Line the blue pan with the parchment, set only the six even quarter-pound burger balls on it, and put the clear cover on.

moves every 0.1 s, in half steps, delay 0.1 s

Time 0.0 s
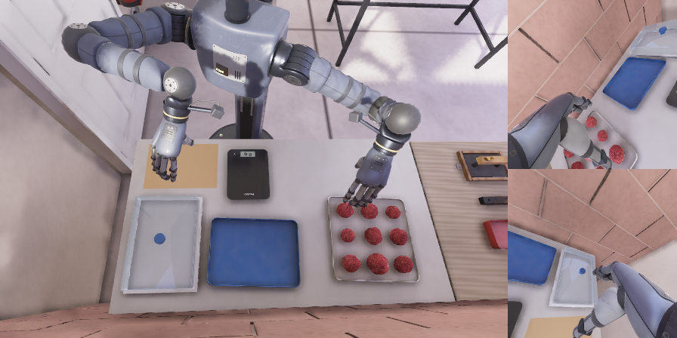C567 R459671328500600500462500408096t515488623i521606624m504606625r487607622l472604602e398632391 L583678316500600500538500592096t515512623i521394624m504394625r487393622l472396602e622685386

hold
B495500502
B484500508
B469500516
B456499523
B447499527
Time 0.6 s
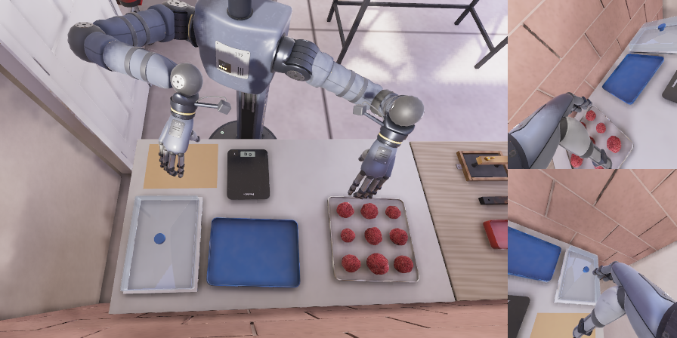C567 R468671336500600501466501406096t515488623i521606624m504606625r487607622l472604602e405632398 L592678329500600501534499594096t515512623i521394624m504394625r487393622l472396602e628685402

L505496512 B444498528
B446499527
B453499523
B464499517
B478500511
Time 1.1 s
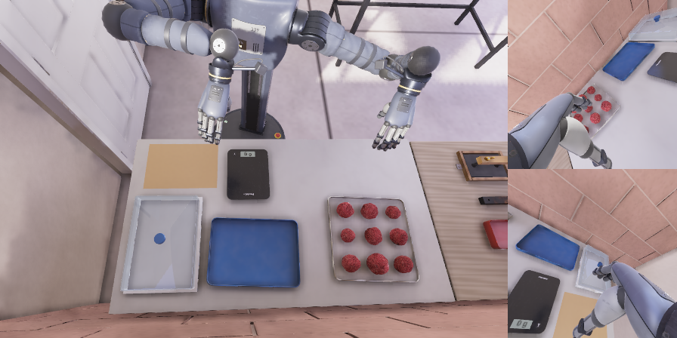C567 R487670359500600500474500403096t515488623i521606624m504606625r487607622l472604602e417632412 L611677364500600500526500597096t515512623i521394624m504394625r487393622l472396602e640685434

L496502492
hold
hold
hold
hold
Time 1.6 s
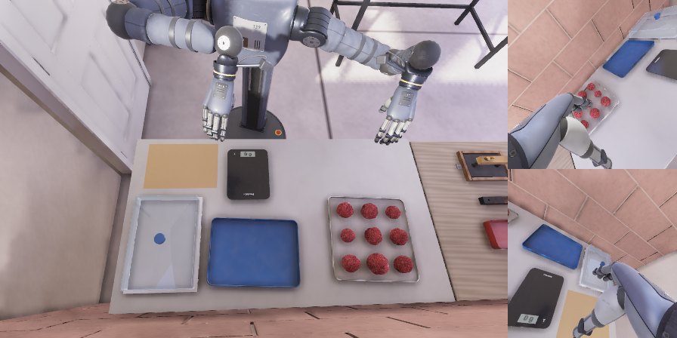C567 R489671361500600500475500403096t515488623i521606624m504606625r487607622l472604602e420632415 L613678366500600500525500597096t515512623i521394624m504394625r487393622l472396602e642685442

hold
hold
hold
hold
Ri499500500m500496500
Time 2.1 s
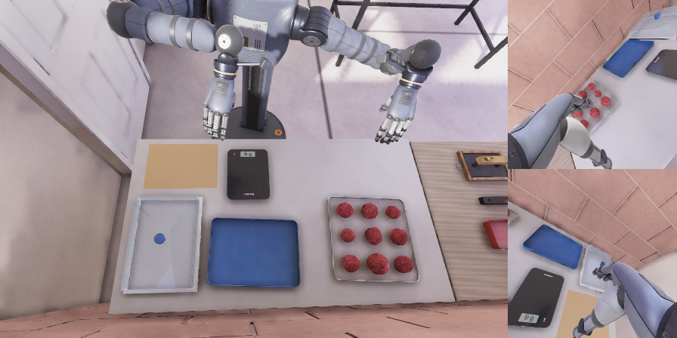C567 R489671362500600500475500403096t515488623i521606624m504606625r487607622l472604602e420632415 L613678367500600500525500597096t515512623i521394624m504394625r487393622l472396602e642685442

Ri497500500m500476497r500484501l500495502
Ri496500500m501450480r500456492l502471507
Ri495500500m502446456r502439465l506443491
Rm502467457r503454448l507443463
Rm501489475l504469455
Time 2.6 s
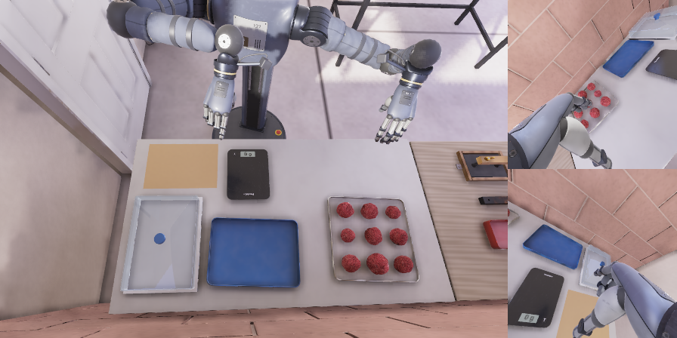C567 R489671362500600500475500403074t515488623i516605624m505548593r489549599l476556602e420632415 L613678367500600500525500597096t515512623i521394624m504394625r487393622l472396602e642685442

Rm500498493l501493468
Rm500499495l500500490
Rr500501496l501500495
Rr500501496
Rl500500499
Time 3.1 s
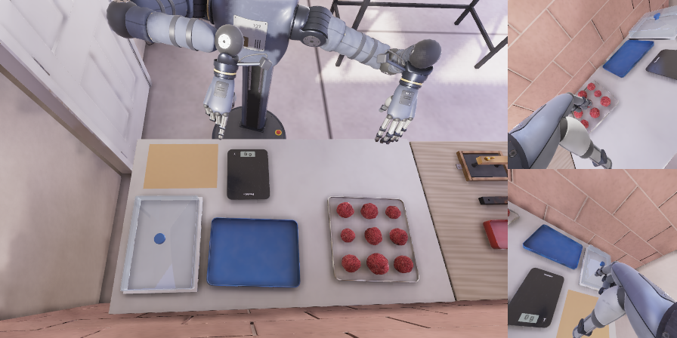C567 R489671362500600500475500403072t515488623i515605624m506544575r490540568l479539561e420632415 L613678367500600500525500597096t515512623i521394624m504394625r487393622l472396602e642685442

Rl500501500
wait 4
R500500500500500498500l500499500
R506504502502500494500
R512510507505502488500
R520518509507504480500e492510500
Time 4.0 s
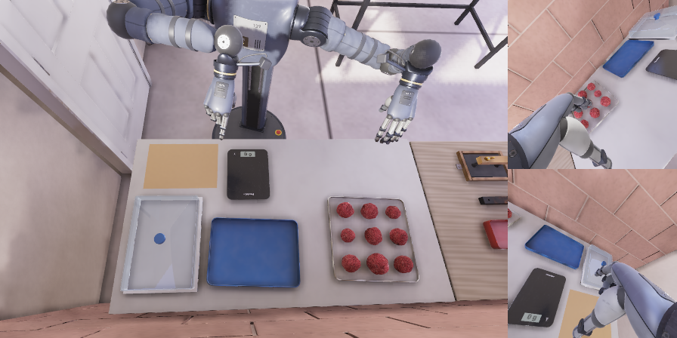C567 R490671362503600501475502403072t515488623i515605624m506544574r490540566l479539560e420632415 L613678367500600500525500597096t515512623i521394624m504394625r487393622l472396602e642685442

R527522514510504471500e488510501
R537524518514506463500e482516503
R543524522519510455500e482524501
R548524529523514447500e478530501
R554516533529518442500e474532503
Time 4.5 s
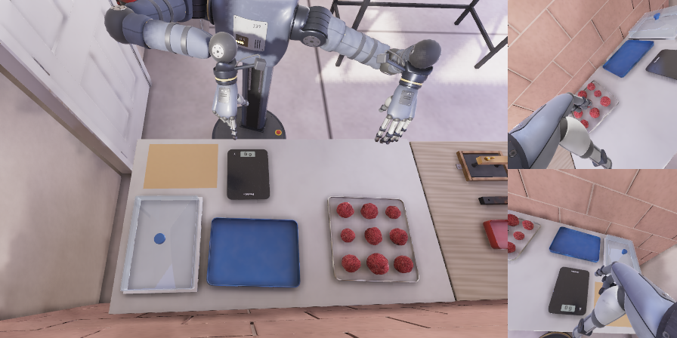C567 R501677367536593512472523407072t515488623i515605624m506544574r490540566l479539560e416637415 L613678367500600500525500597096t515512623i521394624m504394625r487393622l472396602e642685442

R558510537536522436500e474534505
R558500537542526430500e472540506
R556486537550530425500e469544508
R548472533561536421500e465546512
R539462524569540422500e465548514
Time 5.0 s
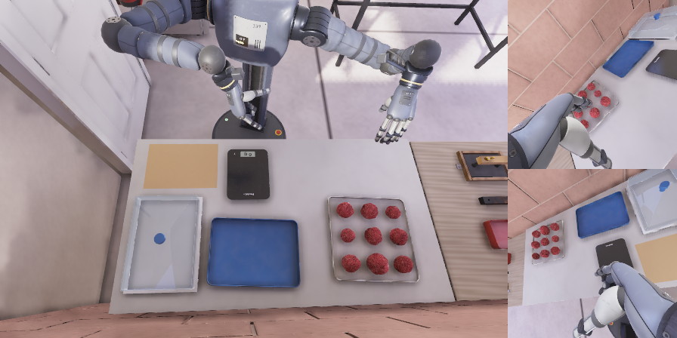C567 R519675377587543524483571432072t515488623i515605624m506544574r490540566l479539560e409646417 L613678367500600500525500597096t515512623i521394624m504394625r487393622l472396602e642685442

R525452515577544420500e467550516
R510446501585546419500e465554520
R493446486593546417500e465556524
R474454470599546417500e466554526
R454466455603546418500
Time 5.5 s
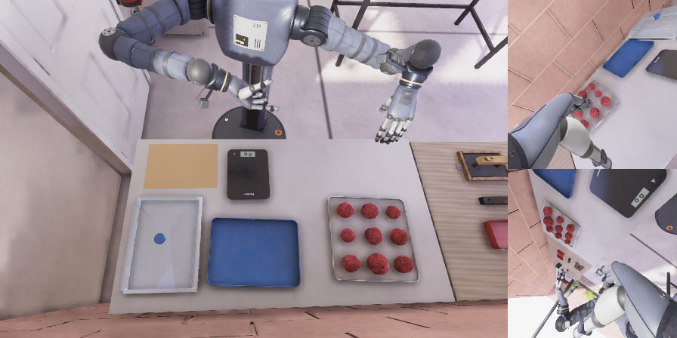C567 R522659376592465483536593500072t515488623i515605624m506544574r490540566l479539560e400659421 L613678367500600500525500597096t515512623i521394624m504394625r487393622l472396602e642685442

R437482444607546418500
R423502440609546418500
R411524439607546416500
R403550442605546416500e472552540
R397572450601546418500e476544541
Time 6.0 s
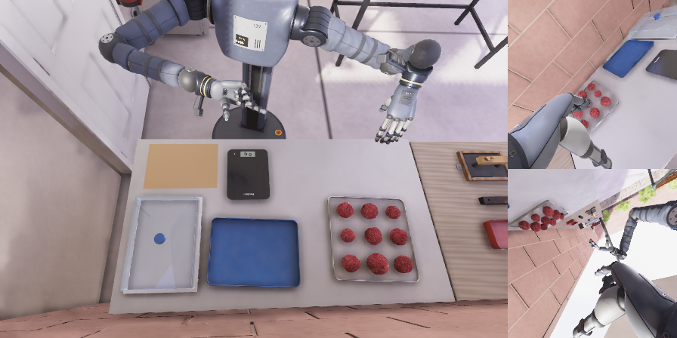C567 R497661356529477407596505528072t515488623i515605624m506544574r490540566l479539560e391675433 L613678367500600500525500597096t515512623i521394624m504394625r487393622l472396602e642685442

R396588462597548419500e478538541
R397604478593550423500e480534541
R400614496586554427500e480528541
R407618515578556432500e484526539
R414616529572556440500e484524539
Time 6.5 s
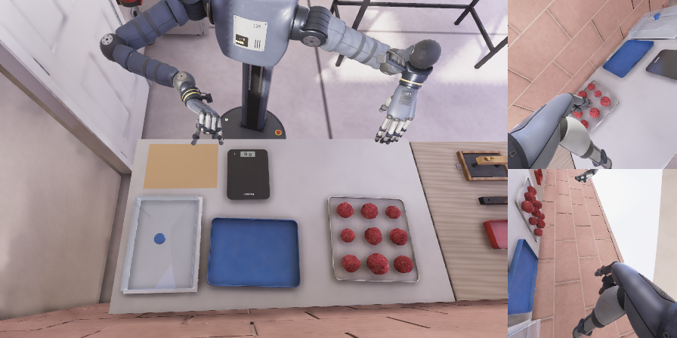C567 R469693353492552415570442459072t515488623i515605624m506544574r490540566l479539560e385683444 L613677367500600500525500597096t515512623i521394624m504394625r487393622l472396602e642685442

R422612542565556446500e486522537
R429604550559554453500e488516533
R437594556552552461500e490510529
R446582561546550469500e493510526
R454572562540544474500e493508526
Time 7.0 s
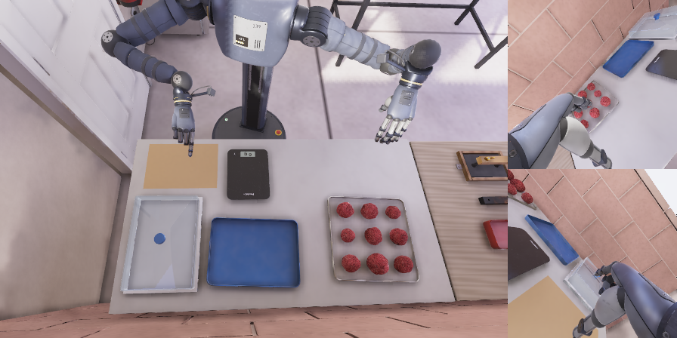C567 R451720367491589455518457412072t515488623i515605624m506544574r490540566l479539560e382687452 L613677367500600500525500597096t515512623i521394624m504394625r487393622l472396602e642685442

R463560558535540480500e495508520
R469548550529534486500e497506514
R476536543523526491500e497502512
R482526533516520493500
R489516523510514497500
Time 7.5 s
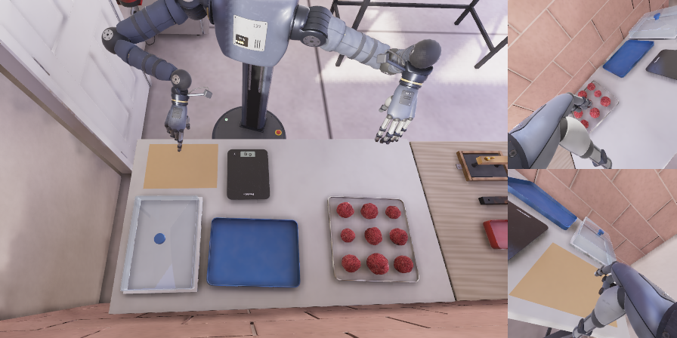C567 R443734382496598482482482403072t515488623i515605624m506544574r490540566l479539560e380689458 L613677367500600500525500597096t515512623i521394624m504394625r487393622l472396602e642685442

R493508512506508498500
hold
hold
hold
hold
hold
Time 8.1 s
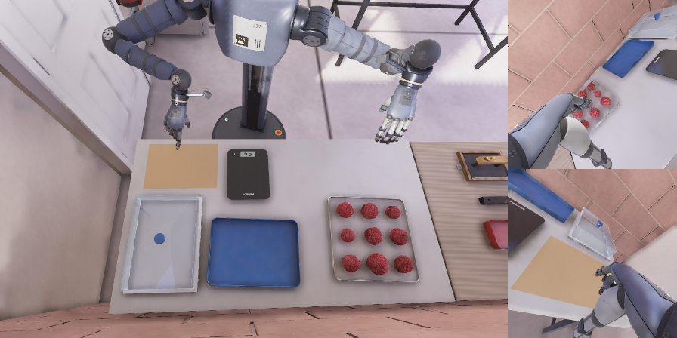C567 R442735384497599486477486404072t515488623i515605624m506544574r490540566l479539560e380689459 L613678367500600500525500597096t515512623i521394624m504394625r487393622l472396602e642685442

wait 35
R500512500t500504501i500490502
R500522500t500512502i500483502
R500528502t500511501
R502528502t500512500i500496500
R502528500t500501500i500501500
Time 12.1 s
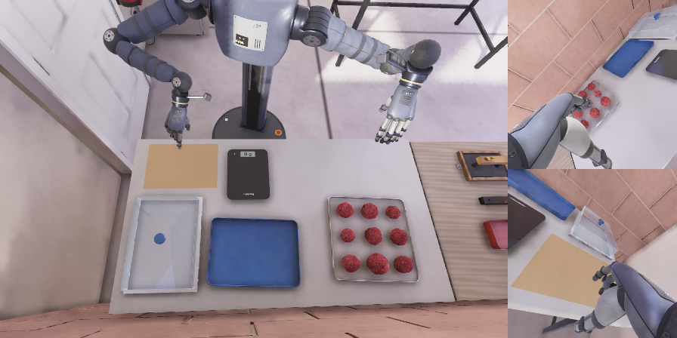C567 R442739384497599486477486404054t515498625i515590626m506544574r490540566l479539560e381691459 L613678367500600500525500597096t515512623i521394624m504394625r487393622l472396602e642685442

R500528500t500508501i501490500m500500499r500500499l500501499
R500528500t500503500i500498500m501500500r499500500l500501500
R500526500t500510500i500493500m500500499r500500499l500500499
R500526500500500502500t500498499i500504499m500500501r500500501l501500500
R500524502t500498499
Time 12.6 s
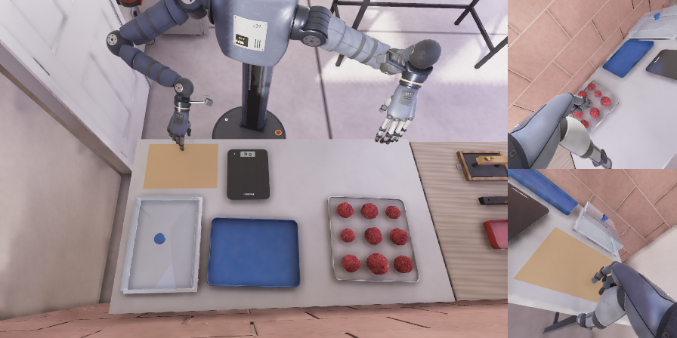C567 R442747384497599486477486404042t515507625i515585626m507544574r490540566l478539559e382694460 L613678367500600500525500597096t515512623i521394624m504394625r487393622l472396602e642685442

R500522506496500502500i500504500
R499520510490500501500
R499518520480500505500e497512526
R498520532470500506500e498516538
R498520534465500508500
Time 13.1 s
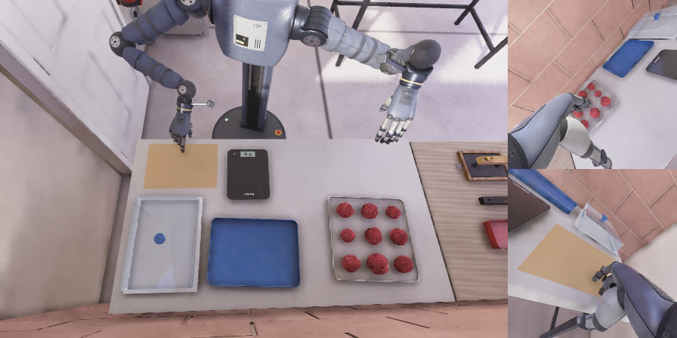C567 R442752386494597478478477405047t515505624i515591625m506544575r490540566l479539559e382697463 L613678367500600500525500597096t515512623i521394624m504394625r487393622l472396602e642685442

R500520532463500508500i500496500
R498520530463500508500i500495500
R498518530463500508500
R498518528463500508500i500495500
R499518524463500508500i500495501
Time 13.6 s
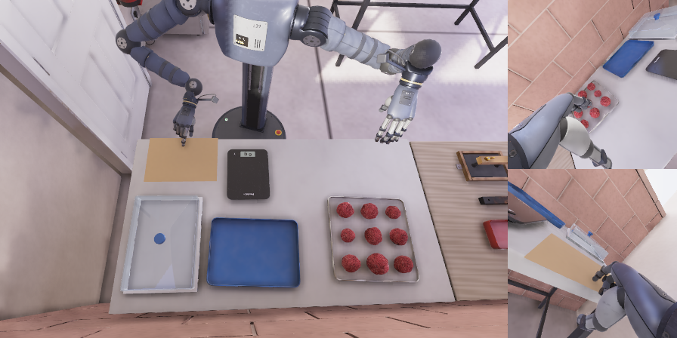C567 R441756393487584446481445419047t515505624i515590625m506544575r490540566l479539559e383704475 L613678367500600500525500597096t515512623i521394624m504394625r487393622l472396602e642685442

R497518522465500508500i500495501e515526511
R497512520469500508500
R497498512482500505500i500494500
R496482502t499505500i500494500
R490472493t499513501i500490500
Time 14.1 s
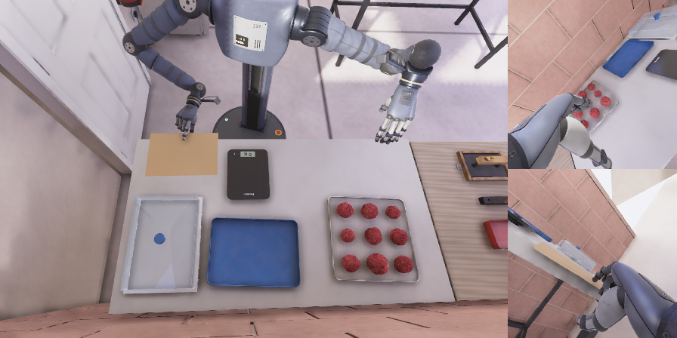C567 R441757397482564425486423437045t515505624i515587626m506544575r490540566l479539559e387710479 L613678367500600500525500597096t515512623i521394624m504394625r487393622l472396602e642685442

R488472491t500513500i500488500
R494482494t500511500i500488500
R498494498t500509500i500489500
Rt500508500i500494500
Rt501500500i501496499m500500499
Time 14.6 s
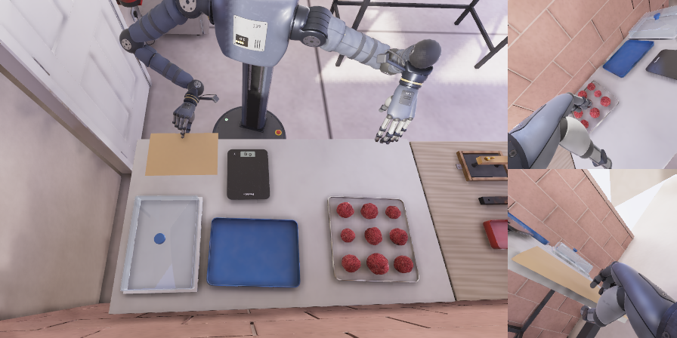C567 R439752396482564425486423437022t515521624i515571626m506544575r490540566l479539559e385707479 L613678367500600500525500597096t515512623i521394624m504394625r487393622l472396602e642685442

Rt501511497i502486496m500500497r500500498l500500499
Rt500504500i500496500m500500499r500500499l500499500
R500500504m500500501
R500500508t500500501i499501502r500500501l500500501
Rt500503500i500497500
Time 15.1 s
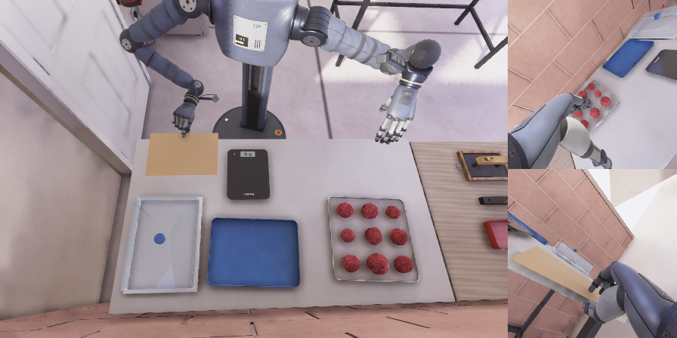C567 R439752396482564425486423437009t515529624i516563625m506544573r490540565l479539559e385707479 L613678367500600500525500597096t515512623i521394624m504394625r487393622l472396602e642685442

Rt500504500i500495500
Rt500505500i501495500
Ri501496500
Rt500504500i501495500
Rt500504500i500495500
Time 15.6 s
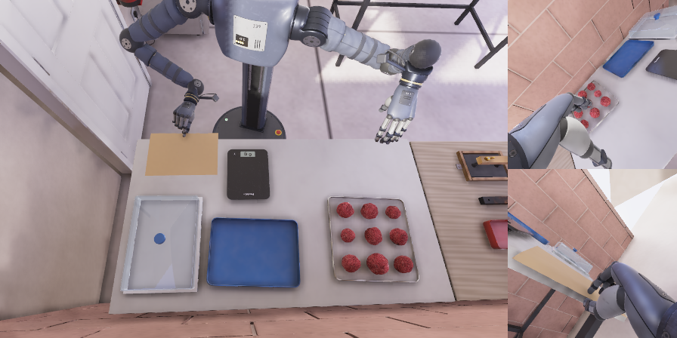C567 R439752397482564425486423437002t515533624i516557626m506544574r490540566l479539560e384707480 L613678367500600500525500597096t515512623i521394624m504394625r487393622l472396602e642685442

Rt500504500i500495500
Rt500504500i501495499
Rt500504500i501494498
Rt500505500
Rt500506500
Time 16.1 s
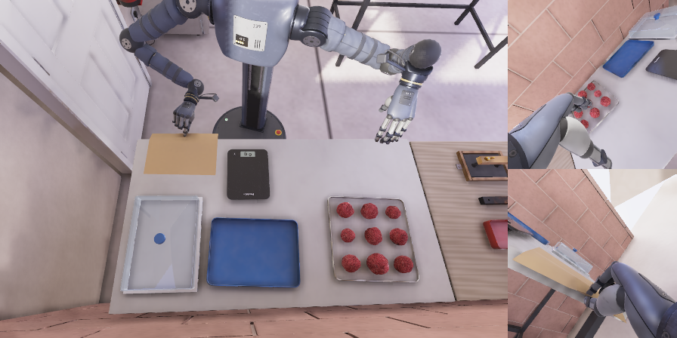C567 R439752397482564425486423437000t515537625i517551625m506544574r490540566l479539560e384707480 L613678367500600500525500597096t515512623i521394624m504394625r487393622l472396602e642685442

Rt500508499
Rt500509499
Rt501508497i501497499m500500499r500500499l500500499
Rt501508497i501495499m500500497r500500497l500500498
Rl501500497
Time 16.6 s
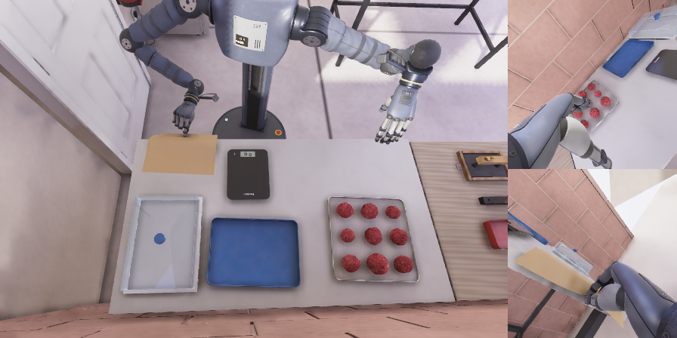C567 R439752397482564425486423437000t514540626i517552626m506544574r490540566l479539560e384707480 L613678367500600500525500597096t515512623i521394624m504394625r487393622l472396602e642685442

Rm500500497r500500497
Rm500500497l500501498
Rr500501498
Rl500501499
Rm500500499
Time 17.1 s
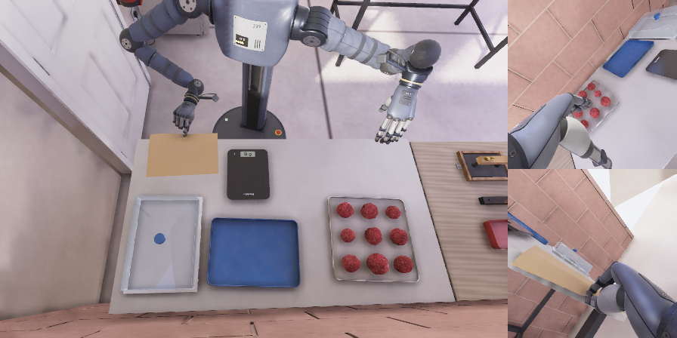C567 R439752397482564425486423437000t514541625i517552626m506544569r490541561l479540556e384707480 L613678367500600500525500597096t515512623i521394624m504394625r487393622l472396602e642685442

Rr500500499
R500496500l500500499
R500478494500498500500
R499458486500494500500
R499446478502494498500
R500438468508496498500e483466485
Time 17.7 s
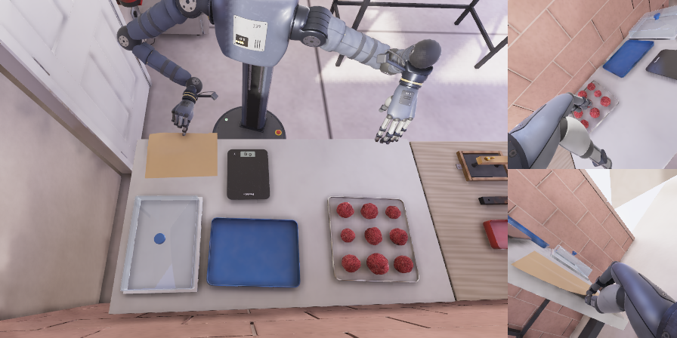C567 R439745394485565425487424437000t514541625i517552626m506544568r490541561l478540555e382703480 L613677367500600500525500597096t515512623i521394624m504394625r487393622l472396602e642685442

R501428450516500497500e486466467
R502422432522504495500
R502418426526504493500
R502416426528504494500
R502414428524502495500e502462426
